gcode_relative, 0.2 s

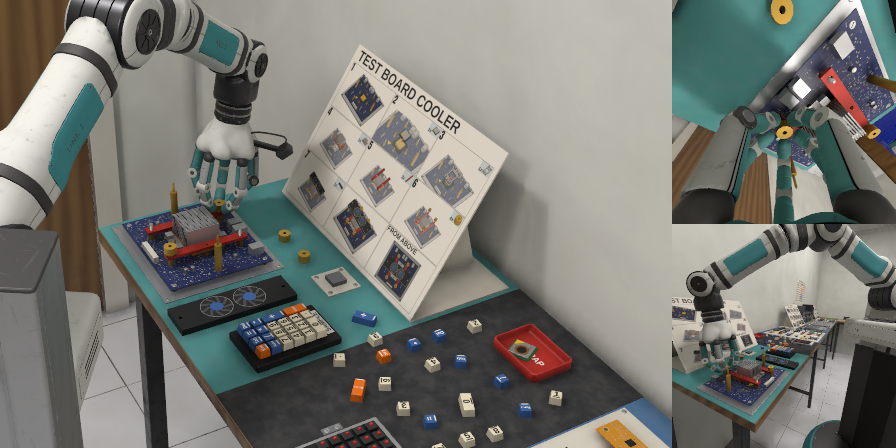R 644 -199 54, -16 13 -98, -36 92 18, 25, tips 0 -20 147, 20 -7 147, 12 16 147, -12 17 147, -20 -6 147. Base. Camera -953 -409 1085, 83 1 -56, 3 -100 4

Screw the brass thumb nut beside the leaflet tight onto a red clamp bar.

G91 G1 X0.0 Y0.0 Z-2.0 A0.0 B0.0 C0.0 S3.9
M100 (thumb) 0.0 1.0 0.0
M100 (index) -2.0 1.0 0.0
M100 (middle) -1.1 -1.1 0.0
M100 (ring) 0.9 -2.4 0.1
M100 (little) 1.0 0.0 0.0
